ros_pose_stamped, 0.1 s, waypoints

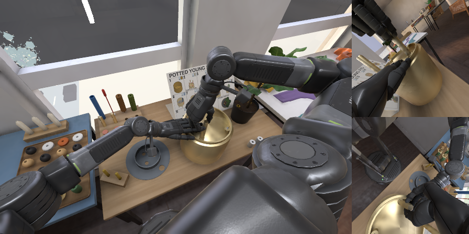R 256 -343 273, -6 -41 -91, 12 90 -42, 12, tips 15 35 123, 25 63 125, 5 62 125, -10 41 57, -22 41 52. L 325 -283 127, -8 -29 -96, 28 91 -30, 30, tips 56 -104 75, 27 -143 97, 4 -153 102, -18 -145 97, -40 -124 85. Base. Head -38 48. Camera 64 -51 687, 51 -41 -76, -62 -79 1
right_pose: {position: {x: 0.2560, y: -0.3426, z: 0.2731}, orientation: {x: -0.067, y: -0.975, z: 0.212, w: 0.015}}
right_gripper: {position: 0.0119}
right_thumb: {thumb_x: 0.0150, thumb_y: 0.0353, thumb_z: 0.1233}
right_index: {index_x: 0.0247, index_y: 0.0628, index_z: 0.1253}
right_middle: {middle_x: 0.0053, middle_y: 0.0616, middle_z: 0.1248}
right_ring: {ring_x: -0.0099, ring_y: 0.0411, ring_z: 0.0568}
right_little: {little_x: -0.0215, little_y: 0.0410, little_z: 0.0516}
left_pose: {position: {x: 0.3249, y: -0.2832, z: 0.1266}, orientation: {x: -0.148, y: -0.978, z: 0.148, w: 0.017}}
left_gripper: {position: 0.0297}
left_thumb: {thumb_x: 0.0560, thumb_y: -0.1036, thumb_z: 0.0745}
left_index: {index_x: 0.0268, index_y: -0.1434, index_z: 0.0970}
left_middle: {middle_x: 0.0044, middle_y: -0.1532, middle_z: 0.1018}
left_ring: {ring_x: -0.0179, ring_y: -0.1447, ring_z: 0.0969}
left_little: {little_x: -0.0400, little_y: -0.1236, little_z: 0.0846}
base: {forward: 0.0000, left: 0.0000, turn_left: 0.000}
head: {pan: -0.663, tilt: 0.837}

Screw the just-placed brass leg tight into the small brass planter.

right_pose: {position: {x: 0.2537, y: -0.3422, z: 0.2733}, orientation: {x: -0.473, y: -0.854, z: 0.190, w: 0.106}}
right_gripper: {position: 0.0003}
right_thumb: {thumb_x: 0.0185, thumb_y: 0.0601, thumb_z: 0.1124}
right_index: {index_x: 0.0214, index_y: 0.0486, index_z: 0.1203}
right_middle: {middle_x: 0.0057, middle_y: 0.0498, middle_z: 0.1197}
right_ring: {ring_x: -0.0100, ring_y: 0.0432, ring_z: 0.0556}
right_little: {little_x: -0.0215, little_y: 0.0418, little_z: 0.0509}
left_pose: {position: {x: 0.3255, y: -0.2796, z: 0.1159}, orientation: {x: -0.145, y: -0.982, z: 0.121, w: 0.021}}
left_gripper: {position: 0.0147}
left_thumb: {thumb_x: 0.0557, thumb_y: -0.1047, thumb_z: 0.0742}
left_index: {index_x: 0.0267, index_y: -0.1420, index_z: 0.0984}
left_middle: {middle_x: 0.0055, middle_y: -0.1346, middle_z: 0.1177}
left_ring: {ring_x: -0.0179, ring_y: -0.1455, ring_z: 0.0970}
left_little: {little_x: -0.0389, little_y: -0.1205, little_z: 0.0877}
base: {forward: 0.0002, left: 0.0007, turn_left: -0.001}
head: {pan: -0.669, tilt: 0.838}
